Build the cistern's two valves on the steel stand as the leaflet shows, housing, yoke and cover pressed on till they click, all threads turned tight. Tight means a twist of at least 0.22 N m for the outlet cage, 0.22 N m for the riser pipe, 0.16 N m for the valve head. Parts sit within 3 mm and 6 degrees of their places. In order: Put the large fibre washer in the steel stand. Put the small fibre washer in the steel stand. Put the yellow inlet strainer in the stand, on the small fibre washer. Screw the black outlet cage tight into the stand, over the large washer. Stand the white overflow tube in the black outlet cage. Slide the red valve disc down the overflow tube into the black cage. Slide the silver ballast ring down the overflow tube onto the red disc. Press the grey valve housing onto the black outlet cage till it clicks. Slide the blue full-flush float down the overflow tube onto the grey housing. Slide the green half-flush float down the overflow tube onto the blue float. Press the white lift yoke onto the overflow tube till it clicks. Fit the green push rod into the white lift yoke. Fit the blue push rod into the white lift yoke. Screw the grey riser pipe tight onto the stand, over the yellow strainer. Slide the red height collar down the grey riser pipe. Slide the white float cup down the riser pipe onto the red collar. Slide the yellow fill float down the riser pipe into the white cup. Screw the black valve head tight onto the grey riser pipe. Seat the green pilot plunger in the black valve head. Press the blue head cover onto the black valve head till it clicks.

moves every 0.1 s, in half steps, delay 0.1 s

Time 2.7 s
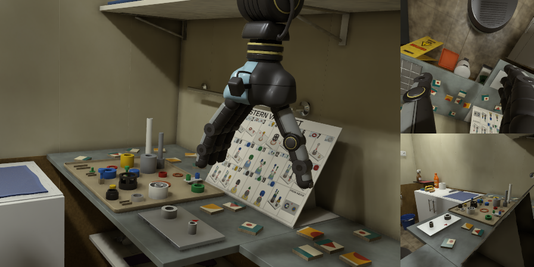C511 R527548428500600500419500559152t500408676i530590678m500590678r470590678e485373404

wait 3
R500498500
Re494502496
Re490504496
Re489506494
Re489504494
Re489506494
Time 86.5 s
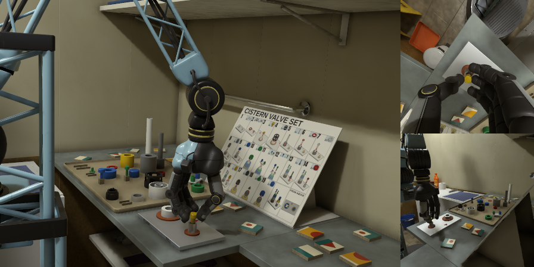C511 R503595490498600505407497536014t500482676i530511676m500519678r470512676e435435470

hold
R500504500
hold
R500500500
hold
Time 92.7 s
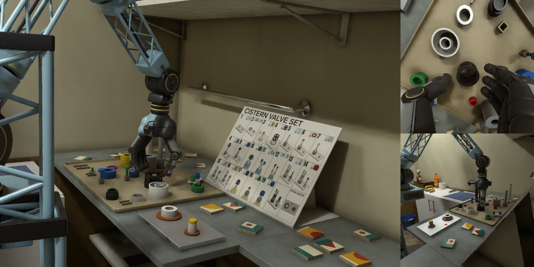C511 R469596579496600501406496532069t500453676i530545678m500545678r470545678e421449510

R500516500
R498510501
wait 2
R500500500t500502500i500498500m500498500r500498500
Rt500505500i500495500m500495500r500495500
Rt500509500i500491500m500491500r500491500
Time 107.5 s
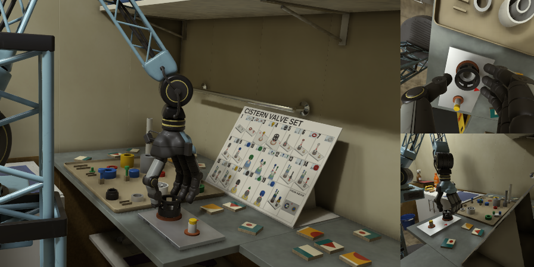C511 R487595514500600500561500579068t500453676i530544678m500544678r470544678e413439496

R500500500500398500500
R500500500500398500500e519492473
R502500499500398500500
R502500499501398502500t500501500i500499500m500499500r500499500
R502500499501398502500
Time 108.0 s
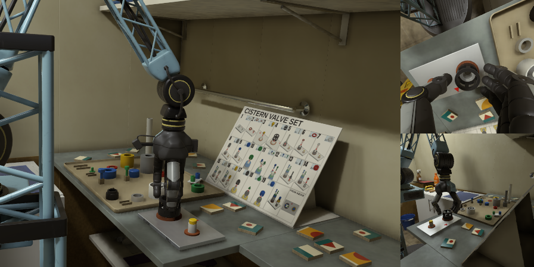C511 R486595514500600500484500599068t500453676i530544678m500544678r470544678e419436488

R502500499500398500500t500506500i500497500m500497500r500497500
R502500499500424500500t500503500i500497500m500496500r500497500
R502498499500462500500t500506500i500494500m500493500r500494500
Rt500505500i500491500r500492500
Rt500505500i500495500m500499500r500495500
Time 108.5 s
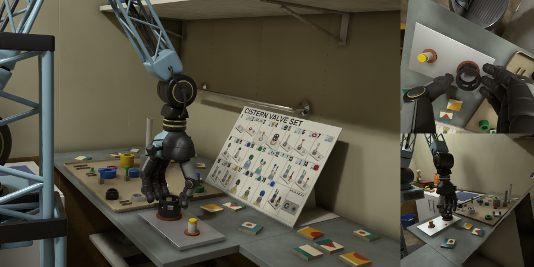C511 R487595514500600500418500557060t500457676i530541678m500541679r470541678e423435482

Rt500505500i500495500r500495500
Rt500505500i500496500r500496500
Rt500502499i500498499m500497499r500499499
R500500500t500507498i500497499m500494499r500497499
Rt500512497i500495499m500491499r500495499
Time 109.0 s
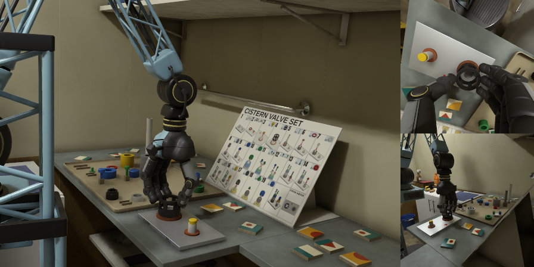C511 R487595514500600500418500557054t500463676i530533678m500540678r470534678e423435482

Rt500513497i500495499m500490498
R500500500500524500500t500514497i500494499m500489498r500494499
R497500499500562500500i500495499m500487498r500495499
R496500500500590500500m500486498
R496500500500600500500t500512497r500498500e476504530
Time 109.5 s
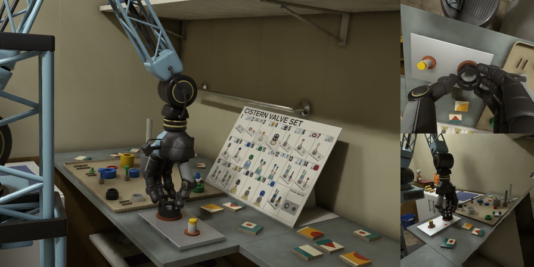C511 R487596514500600500430500571051t500466675i530527677m500540678r470527677e423436483

R496500502500602500500t500510498i500499500m500489498r500500501
R496500502499604498500t500509498i500500501
R496500502499604498500t500508498i500501500m500490498r500501500
R496500502500606500500t500507499m500491499r500501500
R497500503500606500500t500505499i500502500m500492499r500502500
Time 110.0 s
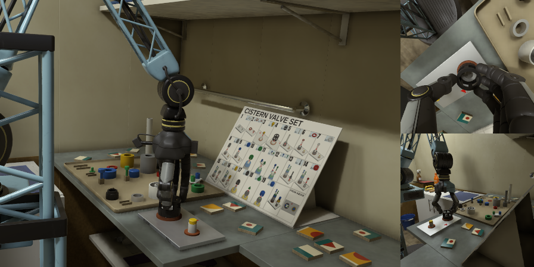C511 R486596514500600500521500598051t500465676i530527677m500540679r470527677e417437490

R497500503500606500500e469516545
R497500503500604500500m500491498
R499500503500604500500t500508498i500499500m500490498
R499500503498604501500t500509498r500499500
R499500503498606501500
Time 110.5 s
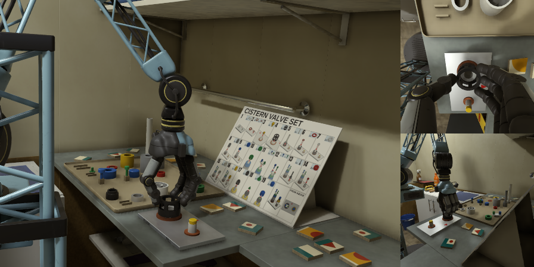C511 R486596514500600500591500541051t500465676i530528677m500539679r470529677e410441500

R500500504499608498500i500499500e464530558
R502500504499608498500t500508498
R501500502499606498500
R501500502500604500500t500507499m500491499
R501500502500604500500i500501500r500501500e466546560
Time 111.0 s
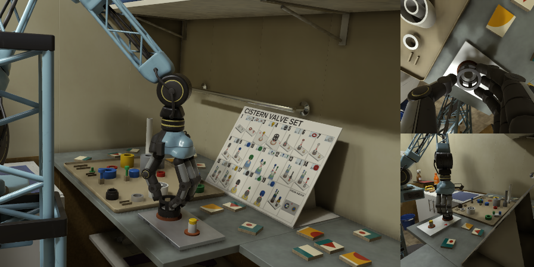C511 R486596515500600500587500451051t500465676i530527677m500540679r470528677e401448514

R503500501500604500500t500506499
R503500501500602500500
R502500499500600500500t500504499m500492499
R502502499500600500500i500501500m500491498r500501500e472556557
R502500499499598498500
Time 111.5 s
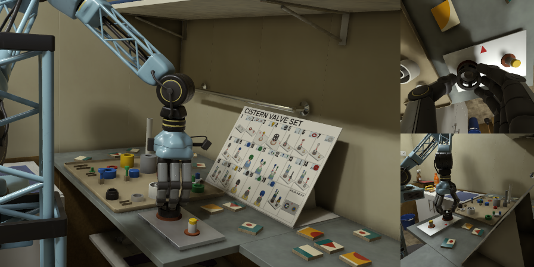C511 R486596515500600500515500401052t500465676i530528677m500540679r470529677e393460528

R502500499500596500500
R502500499500592500500t500507498i500499500m500491498r500499500
R502500499498562501500t500508498m500490498r500498500
R500500500498526501500t500509498i500498500
Rm500489498
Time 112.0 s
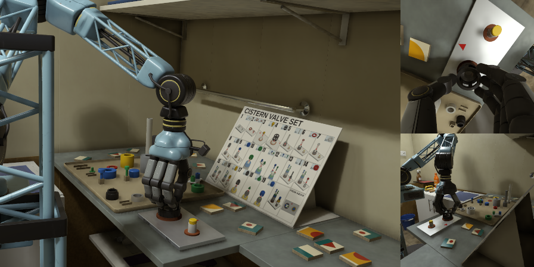C511 R487596515500600500447500415051t500465676i530528677m500540679r470528677e388472540

Rt500508498
Rt500507499m500491499
Rt500504499m500495499
Rt500501500m500499500
Rt500499500i500501500m500501500r500501500
hold
Rt500499500i500502500m500501500r500502500
Rt500499500i500502500m500501500r500502500
Rt500495500i500505500m500505500r500505500
Rt500491500i500512501m500507500r500512501
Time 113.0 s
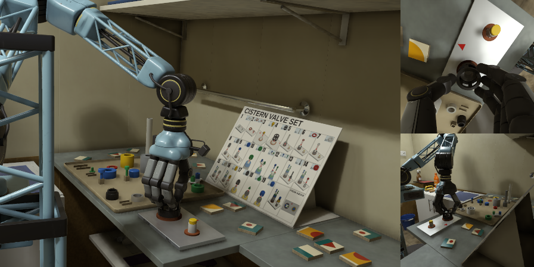C511 R487596515500600500447500415055t500463676i530529677m500542679r470529677e388472540

Ri500512501m500505500
Rt500495500
Rt500499500m500499499r500504500
Rm500498499
R500500500500484500500t500498500i500503500m500500499r500504500e501494497
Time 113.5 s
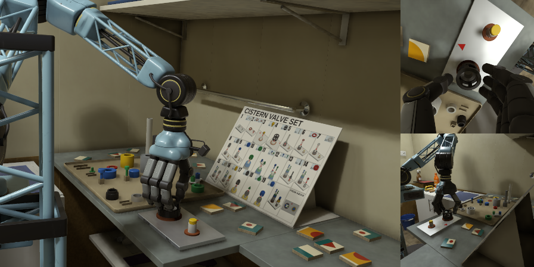C511 R487596515500600500447500415068t500455676i530541678m500547679r470541678e388472540

R499500498500448500500i500503500
R498500496502418499500m500499500e517456463
R498500496502404499500
R497498497500400500500
R497498499500400500500
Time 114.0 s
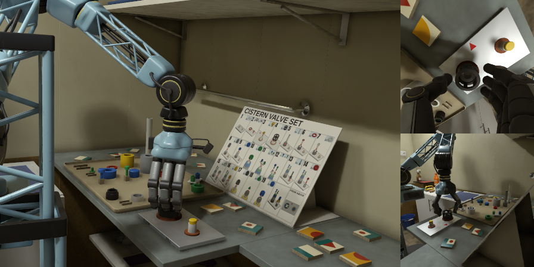C511 R487596514500600500493500400068t500454676i530544678m500545678r470544678e391465534

R499498498500400500500e527452450
R500500500500400500500
R499500503500398500500
R500500500501396502500
R499498498501396502500
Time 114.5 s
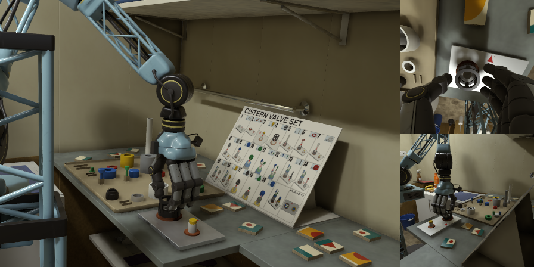C511 R487596515500600500573500432068t500454676i530544678m500545678r470544678e398452520

R500498500500396500500
R500498500500394500500e529470449
R500500500500390500500
R498500501500390500500
R500500500500392500500
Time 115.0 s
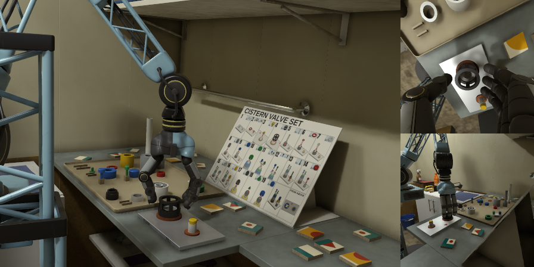C511 R487596515500600500598500520068t500454676i530544678m500545678r470544678e407443506

R499498498500394500500
R500500500501396502500e526486459
R499500498501396502500
R499500498500396500500
R501498497500396500500
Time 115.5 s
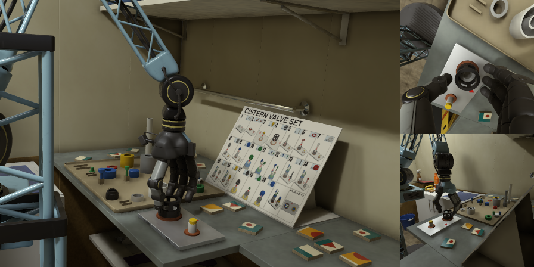C511 R486596514500600500541500591068t500454676i530544678m500545678r470544678e415439494

R502498499500398500500
R502500499501398502500
R502500499501400502500t500502500i500498500m500498500r500498500
R502500499500400500500i500499500m500499500r500499500
R503500501500404500500t500501500e516496480
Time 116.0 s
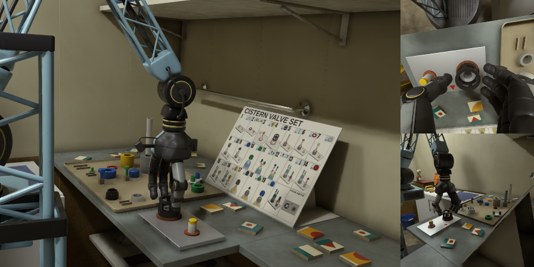C511 R487596514500600500453500588067t500454676i530544678m500544678r470544678e421436485

R502500499500432500500t500504500i500496500m500497500r500496500
Rt500507500i500493500m500493500r500493500
R500500500t500510500i500490500m500490500r500490500
Rt500505500i500495500m500495500r500495500
R500500500500500500500t500505500i500495500m500501500r500495500
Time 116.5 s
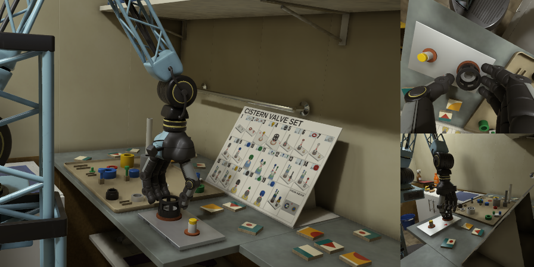C511 R487596514500600500418500557056t500460676i530537678m500540678r470538678e423436482

Rt500503499i500499499m500498499r500499499
Rt500508498i500496499m500494499r500496499
Rt500513496i500494498m500490498r500494498
hold
R500498500500502500500t500514496i500495499m500488498r500495499
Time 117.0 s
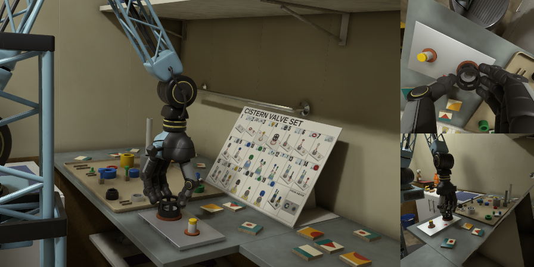C511 R487596514500600500418500557052t500464676i530532677m500540678r470533678e423436482

R498498501500532500500t500513497
R497498499500570500500i500497500r500497500
R496500500500594500500t500513497m500486498
R496500500499600498500
R496498502499602498500
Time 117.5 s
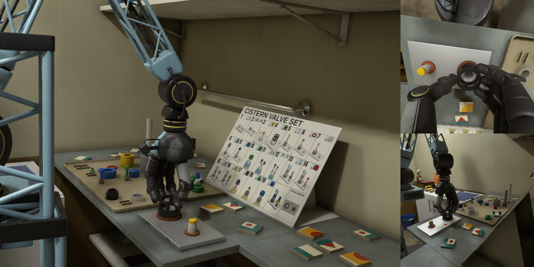C511 R487596514500600500446500584051t500466675i530527676m500540678r470527676e422436485

R496500502499604498500t500512497i500499500m500487498e472508538
R496500502500606500500t500511497i500501500m500488498r500501500
R496500502500606500500t500510498m500490498
R498500501500604500500t500509498m500489498
R499500503498604501500
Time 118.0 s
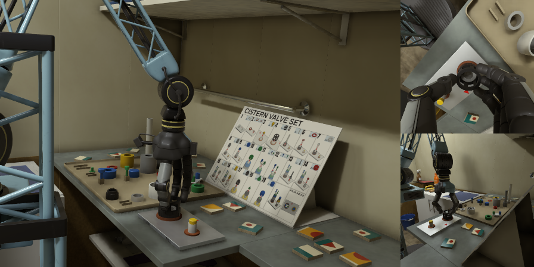C511 R486596514500600500525500597051t500465675i530527677m500539678r470527676e416438493

R497500503498604501500e467520551
R499500503498606501500
R500500504499606498500
R500500504499606498500
R499500503500608500500
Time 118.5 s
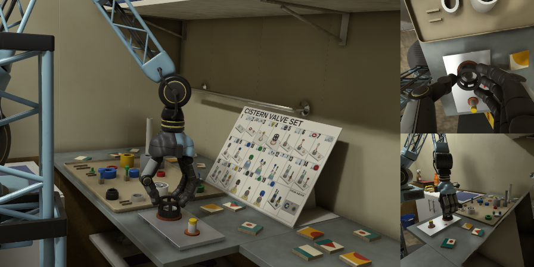C511 R486596514500600500593500538051t500465676i530527677m500540678r470528677e408442504

R502500504500608500500e466536560
R502500504500606500500
R501500502500604500500
R503500501500604500500e467546561
R503500501498602501500
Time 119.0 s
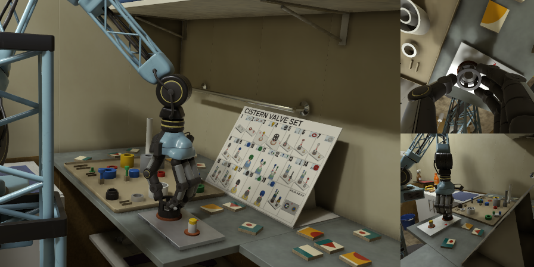C511 R486596515500600500580500440051t500466676i530527677m500540678r470528677e399451518

R503500501498600501500
R502500499500600500500
R502500499500600500500e474552552
R502500499500600500500
R502500499500598500500
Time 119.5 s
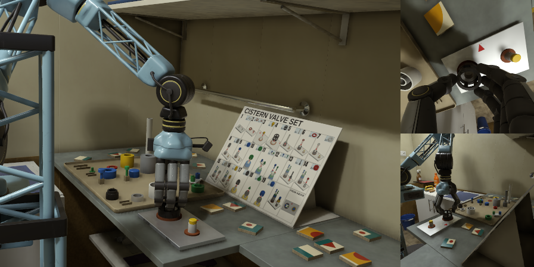C511 R487596515500600500503500400051t500466676i530528677m500540678r470528677e392464532

R501500497500588500500e482548540
R499500498500554500500
R499500498
R499498498500502500500
hold
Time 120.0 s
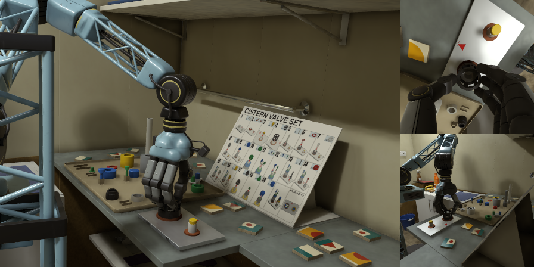C511 R487596515500600500446500416051t500466676i530528677m500540678r470528677e388473540

Rt500508498i500499500
Rt500504499m500495499
Rt500499500i500501500m500500501
Rm500501500r500501500
hold
Rt500499500i500502500m500501500r500502500
Rt500499500i500502500m500502500r500503500
Rt500494500i500507500m500505500r500507500
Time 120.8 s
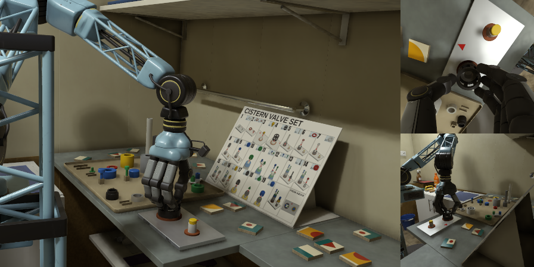C511 R487596515500600500447500415055t500464676i530529677m500541679r470529677e388473540

Rt500491500i500511501m500506500r500511501
Rt500493500i500510501m500504499r500510501
Ri500507501m500501499r500507501
Rt500499500m500499500
Rt500499500i500503500m500498500r500502500
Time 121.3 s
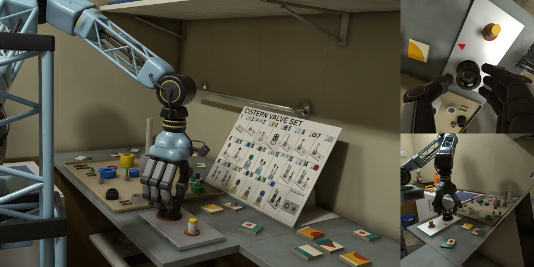C511 R487596515500600500447500415067t500456676i530539678m500547678r470539678e388473540

R500500500500476500500t500497500i500504500m500501500r500504500
R499500498500442500500m500499500
R498500496500414500500e517454463
R498500496500404500500
R497500499500402500500
